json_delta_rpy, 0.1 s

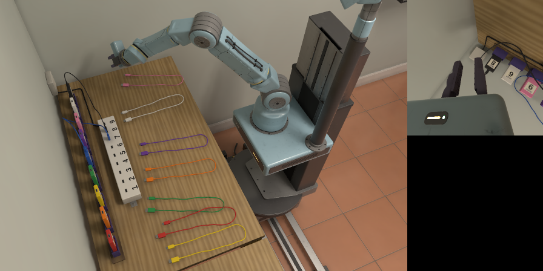R 614 -402 161, 53 -55 -65, -7 73 -68, 24. Base. Camera 727 872 1303, -23 -55 -80, -93 38 0

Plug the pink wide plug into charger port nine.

{"arm": {"position": {"x": -6.4, "y": 0.1, "z": -6.8}, "rotation": {"roll": 6.8, "pitch": -2.2, "yaw": -6.2}}}
